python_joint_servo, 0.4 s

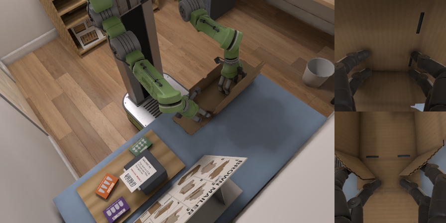R joints 8 -6 65 34 71 -119 34, 525 -129 33, 0 52 -85, 100 1 1, 106, tips 18 -67 146, 18 55 149, -18 25 149, -18 -25 149. L joints -15 -3 43 66 35 -113 -37, 549 81 21, 22 -2 -98, -1 100 -2, 69, tips 18 42 147, 18 -43 147, -18 -43 147, -18 43 147. Torso joints 728. Base. Camera 903 -532 939, -44 29 -85, 67 74 -9
right.servo_j([0.140, -0.111, 1.127, 0.600, 1.248, -2.070, 0.593])
right.gripper.move(0.106)
right.move_thumb(0.018, -0.067, 0.146)
right.move_index(0.018, 0.055, 0.149)
right.move_middle(-0.018, 0.025, 0.149)
right.move_ring(-0.018, -0.025, 0.149)
left.servo_j([-0.263, -0.053, 0.744, 1.148, 0.612, -1.980, -0.654])
left.gripper.move(0.069)
left.move_thumb(0.018, 0.042, 0.147)
left.move_index(0.018, -0.043, 0.147)
left.move_middle(-0.018, -0.043, 0.147)
left.move_ring(-0.018, 0.043, 0.147)
torso.move(0.728)
base.move(0.000, 0.000, 0.000)

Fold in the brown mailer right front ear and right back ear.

right.servo_j([0.091, -0.125, 1.147, 0.624, 1.166, -2.061, 0.637])
right.gripper.move(0.050)
right.move_thumb(0.018, -0.040, 0.147)
right.move_index(0.018, 0.033, 0.146)
right.move_middle(-0.018, 0.036, 0.148)
right.move_ring(-0.018, -0.036, 0.147)
left.servo_j([-0.276, -0.049, 0.713, 1.142, 0.568, -1.940, -0.671])
left.gripper.move(0.084)
left.move_thumb(0.017, 0.044, 0.146)
left.move_index(0.018, -0.056, 0.148)
torso.move(0.727)
